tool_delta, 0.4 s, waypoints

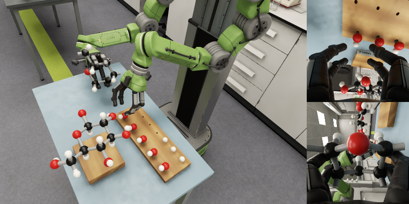R -157 567 658, 44 -3 -90, -2 100 -4, 92, tips 16 -56 146, 18 53 145, -18 53 145, -18 -49 145. L -59 617 543, -30 91 -30, 74 2 -67, 45, tips 19 31 146, 18 -31 146, -18 -30 146, -18 30 146. Base. Camera 716, 6 73 68, 100 -8 0

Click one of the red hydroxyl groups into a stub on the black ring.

R499499500500500500485t502534499i499450493m499449493r499546493 L497498518498500501500t500499500i500500500m500500500r500500500 B500500500
